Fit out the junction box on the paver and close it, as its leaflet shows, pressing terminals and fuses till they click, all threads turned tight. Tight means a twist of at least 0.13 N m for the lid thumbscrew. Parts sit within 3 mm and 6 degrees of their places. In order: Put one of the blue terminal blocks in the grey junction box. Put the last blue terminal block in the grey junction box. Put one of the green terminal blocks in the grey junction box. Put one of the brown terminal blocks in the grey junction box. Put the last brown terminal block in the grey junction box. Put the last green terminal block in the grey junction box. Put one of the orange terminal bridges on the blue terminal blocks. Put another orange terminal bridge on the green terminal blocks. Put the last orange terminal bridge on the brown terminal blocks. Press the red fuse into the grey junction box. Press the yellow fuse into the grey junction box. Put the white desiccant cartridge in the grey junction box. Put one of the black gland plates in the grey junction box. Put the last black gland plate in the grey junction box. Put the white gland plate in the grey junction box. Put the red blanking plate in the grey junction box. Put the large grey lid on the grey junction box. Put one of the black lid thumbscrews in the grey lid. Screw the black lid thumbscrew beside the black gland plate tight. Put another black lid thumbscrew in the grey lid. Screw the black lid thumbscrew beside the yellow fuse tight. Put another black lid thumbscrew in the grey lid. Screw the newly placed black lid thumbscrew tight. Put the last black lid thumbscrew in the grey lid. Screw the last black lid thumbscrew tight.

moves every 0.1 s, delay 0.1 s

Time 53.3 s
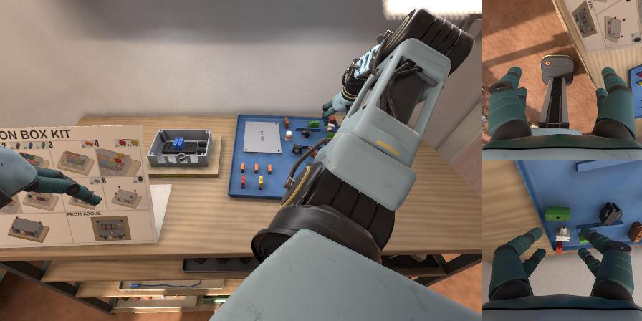C544 R587616424507594532403499523054t519465631i519535631m481535631r481465631e563529340 L428569292500600500551500586112t519566631i519434631m481434631r481566631e410526218 E441545

hold
hold
hold
hold
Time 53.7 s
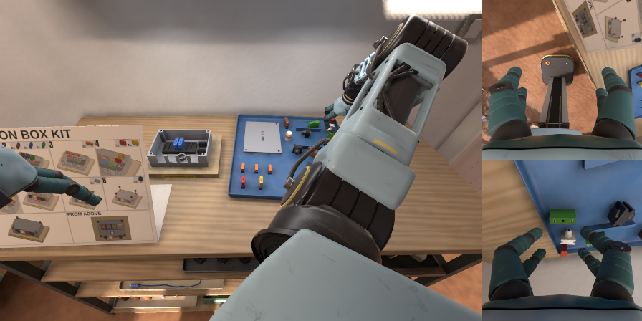C544 R589618424508594533403500525054t519465631i519535631m481535631r481465631e563530341 L428569292500600500551500586112t519566631i519434631m481434631r481566631e410526219 E441545

hold
R500505499
R499511498500501500500
R499516498
R499517498
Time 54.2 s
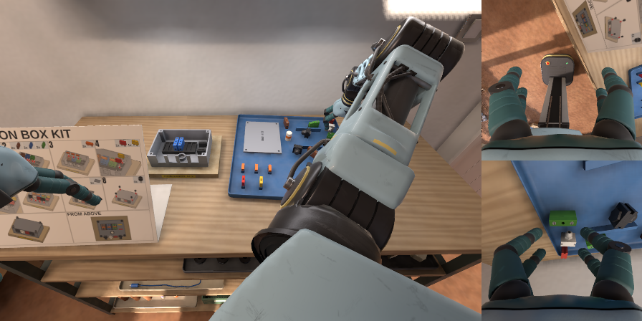C544 R589621424509594533403500526054t519465631i519535631m481535631r481465631e562532342 L428569293500600500551500586112t519566631i519434631m481434631r481566631e410526219 E441545

R500515498
R500512498
hold
hold
